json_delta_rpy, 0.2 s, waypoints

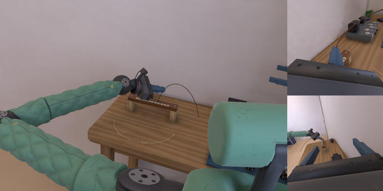R 843 -73 312, 27 96 -7, 96 -26 12, 110. L 775 392 154, 66 -71 -25, -74 -54 -40, 0. Camera -387 105 780, 83 27 -49, 34 -94 7

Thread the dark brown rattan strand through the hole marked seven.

{"right": {"position": {"x": 0.1, "y": 0.4, "z": 0.0}, "rotation": {"roll": 0.1, "pitch": 0.0, "yaw": 0.0}}, "left": {"position": {"x": -0.7, "y": 1.0, "z": -3.9}}}
